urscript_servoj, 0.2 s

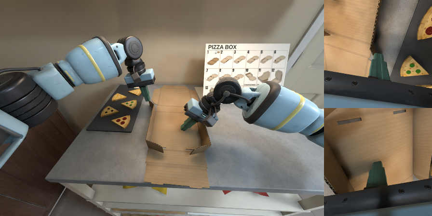R joints 114 37 -77 100 -82 72 -117, 531 -72 16, 3 50 -87, 3 87 50, 0. L joints 129 16 -84 58 101 -92 41, 642 91 79, -1 -22 -98, 4 97 -22, 0. Torso joints 331. Base. Head 3 39. Camera 222 4 363, 78 4 -63, 5 -100 0
servoj([1.9929, 0.6499, -1.3490, 1.7518, -1.4338, 1.2496, -2.0385]) # right
rq_move(255) # right
servoj([2.2507, 0.2878, -1.4612, 1.0187, 1.7610, -1.6063, 0.7166]) # left
rq_move(255) # left
set_torso([0.331])
set_base([0.000, 0.000, 0.0000])
set_head([0.0483, 0.6804])

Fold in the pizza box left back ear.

servoj([1.9806, 0.6418, -1.3622, 1.7457, -1.4435, 1.2455, -2.0403]) # right
servoj([2.2425, 0.2155, -1.4407, 0.7986, 1.7566, -1.6146, 0.5709]) # left
set_base([0.000, 0.000, -0.0004])
set_head([0.0472, 0.6788])
